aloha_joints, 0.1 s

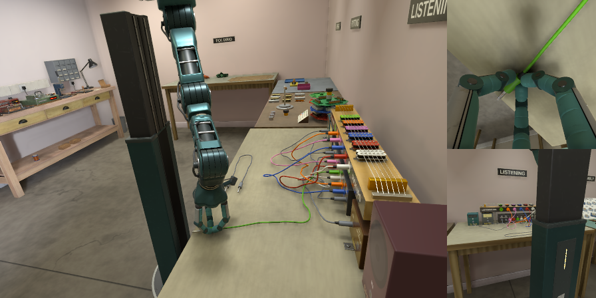R joints 72 42 31 -5 -111 0, 195 -416 15, -6 -6 -100, 34 -94 3, 6, tips 0 -17 152, 7 4 148, -8 5 150. Torso joints 811. Base. Camera 345 -1006 505, -14 91 -38, 99 11 -10
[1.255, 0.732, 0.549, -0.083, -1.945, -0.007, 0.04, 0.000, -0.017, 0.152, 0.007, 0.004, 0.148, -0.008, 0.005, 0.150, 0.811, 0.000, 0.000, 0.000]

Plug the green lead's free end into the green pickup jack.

[1.271, 0.699, 0.636, -0.082, -1.989, -0.066, 0.00, 0.000, 0.000, 0.143, -0.009, -0.006, 0.137, 0.009, -0.005, 0.137, 0.811, 0.000, 0.000, 0.000]
